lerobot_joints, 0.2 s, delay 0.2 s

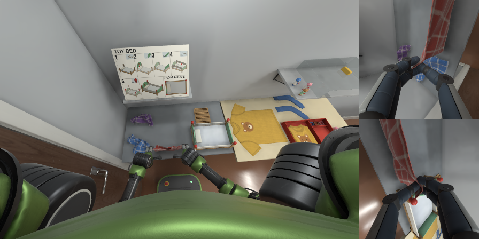R joints -45 -24 107 -2 -77 46, 348 -52 180, 72 4 -69, 69 -4 72, 0, tips 0 -6 146, 12 4 147, -12 5 148. L joints -15 -33 113 -2 -74 16, 345 179 179, 72 0 -69, -69 -1 -72, 0, tips 0 3 146, 12 -7 148, -12 -2 146. Torso joints 836. Base. Camera 95 -4 1063, 47 -3 -88, -6 -100 0
{"right_j1.pos": -45.4, "right_j2.pos": -23.6, "right_j3.pos": 107.4, "right_j4.pos": -2.2, "right_j5.pos": -77.2, "right_j6.pos": 45.9, "right_grip.pos": 0, "right_thumb_x.pos": 0.0, "right_thumb_y.pos": -5.8, "right_thumb_z.pos": 145.9, "right_index_x.pos": 11.5, "right_index_y.pos": 4.0, "right_index_z.pos": 147.2, "right_middle_x.pos": -11.5, "right_middle_y.pos": 4.7, "right_middle_z.pos": 148.0, "left_j1.pos": -15.2, "left_j2.pos": -32.9, "left_j3.pos": 112.6, "left_j4.pos": -1.5, "left_j5.pos": -73.7, "left_j6.pos": 15.8, "left_grip.pos": 0, "left_thumb_x.pos": 0.0, "left_thumb_y.pos": 2.6, "left_thumb_z.pos": 145.7, "left_index_x.pos": 11.5, "left_index_y.pos": -7.1, "left_index_z.pos": 147.9, "left_middle_x.pos": -11.5, "left_middle_y.pos": -2.2, "left_middle_z.pos": 145.9, "t1.pos": 836.4, "forward.pos": 0.0, "left.pos": 0.0, "turn_left.pos": 0.0}

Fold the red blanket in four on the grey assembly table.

{"right_j1.pos": -46.1, "right_j2.pos": -25.5, "right_j3.pos": 120.4, "right_j4.pos": -3.5, "right_j5.pos": -87.5, "right_j6.pos": 46.0, "right_grip.pos": 0, "right_thumb_x.pos": 0.0, "right_thumb_y.pos": 12.4, "right_thumb_z.pos": 135.9, "right_index_x.pos": 11.5, "right_index_y.pos": -10.4, "right_index_z.pos": 139.9, "right_middle_x.pos": -11.5, "right_middle_y.pos": -12.2, "right_middle_z.pos": 140.2, "left_j1.pos": -16.0, "left_j2.pos": -35.9, "left_j3.pos": 126.0, "left_j4.pos": -2.2, "left_j5.pos": -82.7, "left_j6.pos": 16.4, "left_grip.pos": 0, "left_thumb_x.pos": 0.0, "left_thumb_y.pos": -14.6, "left_thumb_z.pos": 136.0, "left_index_x.pos": 11.5, "left_index_y.pos": 9.5, "left_index_z.pos": 140.2, "left_middle_x.pos": -11.5, "left_middle_y.pos": 9.2, "left_middle_z.pos": 140.2, "t1.pos": 836.4, "forward.pos": 0.0, "left.pos": -0.1, "turn_left.pos": 0.0}
